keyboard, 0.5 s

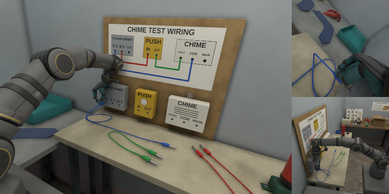R -210 292 707, 16 98 -12, -93 19 31, 0, tips 12 40 100, 18 43 103, 4 50 105. Base. Camera 1243, 3 33 94, 100 -9 0

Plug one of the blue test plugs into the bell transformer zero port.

> d3 f3 w6 i12 l5 thumb -4 -20 15 index 1 13 9 middle 0 7 4
